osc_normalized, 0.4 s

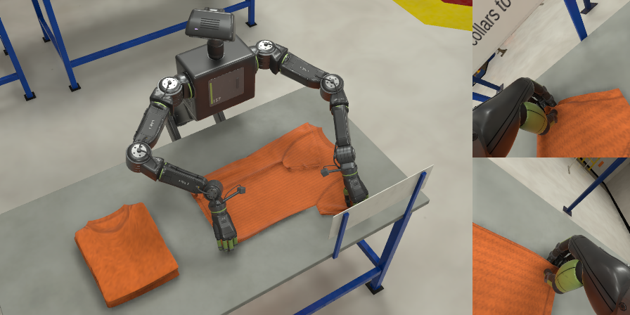R 585 -272 14, 0 0 -100, 99 -14 0, 12, tips 17 39 120, 21 63 123, 4 68 124, -13 68 122, -28 70 109. L 690 210 13, -1 -1 -100, -100 6 1, 4, tips 16 -43 119, 21 -60 123, 4 -64 123, -13 -65 122, -28 -67 109. Base. Camera 1489 -751 1721, -56 32 -77, 51 86 -1

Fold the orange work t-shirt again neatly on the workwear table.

[-0.023, 0.006, 0.003, 0.000, 0.000, 0.000, 1.00, -0.001, 0.027, -0.004, -0.001, -0.032, -0.004, 0.000, -0.033, -0.002, 0.000, -0.032, 0.000, 0.003, -0.037, 0.000, -0.023, 0.000, 0.002, 0.000, 0.000, 0.000, 1.00, -0.001, -0.028, -0.001, 0.000, 0.021, -0.001, 0.000, 0.028, 0.002, 0.000, 0.023, 0.000, 0.000, 0.023, 0.000, 0.000, 0.000, 0.000]
